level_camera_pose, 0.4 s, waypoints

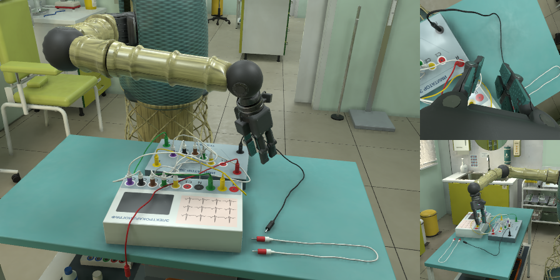R 148 499 859, 28 94 21, 59 1 -81, 36. Camera 664, 1 48 88, 100 -2 0
R537625465528594521559501419036

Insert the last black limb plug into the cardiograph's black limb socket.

R545646442501600502583500444036
